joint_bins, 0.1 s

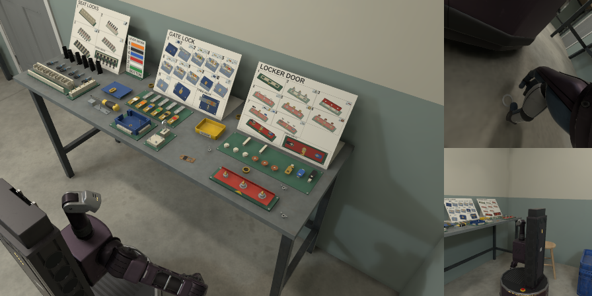R joints 39 53 -101 81 129 -25 -107, 298 -202 31, -1 1 -100, 0 100 1, 21, tips 14 16 91, 14 63 92, 5 37 62, -8 34 56, -18 33 50. Torso joints 80. Base. Camera -258 -857 1803, 59 43 -68, 59 -81 0

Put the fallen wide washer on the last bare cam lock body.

126 126 130 124 129 127 125 69 128 128 128 128 128 128 128 128 128 128 128 128 128 128 128 128 128 128 128
